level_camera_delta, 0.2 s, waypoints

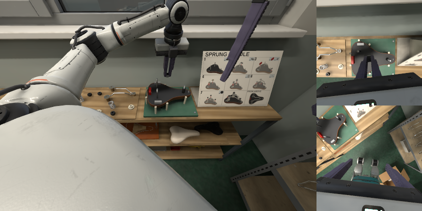R 194 114 152, 0 100 0, 75 0 -67, 128. L 48 285 500, -4 98 22, 99 0 15, 13. Base. Camera 467, 0 73 69, 100 0 0

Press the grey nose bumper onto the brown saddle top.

R500500500500500500500 L560486494500505499487 B500500500
